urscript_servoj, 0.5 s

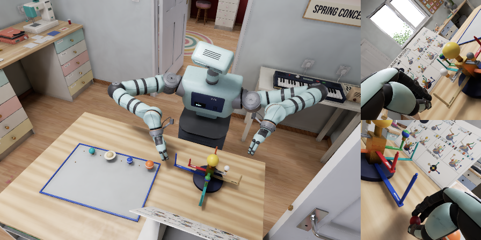R joints 87 74 -61 122 92 -67 78, 522 -114 56, -10 25 -96, 94 35 0, 11, tips 13 26 104, 21 50 106, 5 51 105. L joints 65 120 -31 140 90 -45 65, 469 255 172, 33 -11 -94, -89 28 -34, 0, tips 13 -35 104, 20 -42 105, 5 -41 105. Torso joints 134. Base. Camera 1153 86 888, -72 -17 -67, -28 96 7
servoj([1.5213, 1.2839, -1.0650, 2.1290, 1.6029, -1.1661, 1.3555]) # right
rq_move(219) # right
set_thumb([0.013, 0.026, 0.104]) # right
set_index([0.021, 0.050, 0.106]) # right
set_middle([0.005, 0.051, 0.105]) # right
servoj([1.1418, 2.0861, -0.5468, 2.4507, 1.5667, -0.7817, 1.1405]) # left
rq_move(255) # left
set_thumb([0.013, -0.035, 0.104]) # left
set_index([0.020, -0.042, 0.105]) # left
set_middle([0.005, -0.041, 0.105]) # left
set_torso([0.134])
set_base([0.000, 0.000, 0.0000])

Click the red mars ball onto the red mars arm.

servoj([1.0220, 1.4531, -0.8100, 2.1172, 2.1685, -0.5808, 0.6722]) # right
rq_move(255) # right
set_thumb([0.014, 0.036, 0.101]) # right
set_index([0.019, 0.044, 0.104]) # right
set_middle([0.005, 0.047, 0.104]) # right
servoj([1.1410, 2.0834, -0.5451, 2.4501, 1.5669, -0.7864, 1.1420]) # left
rq_move(254) # left
set_thumb([0.013, -0.038, 0.103]) # left
set_index([0.019, -0.040, 0.104]) # left
set_middle([0.005, -0.039, 0.104]) # left
set_base([0.000, 0.000, -0.0002])
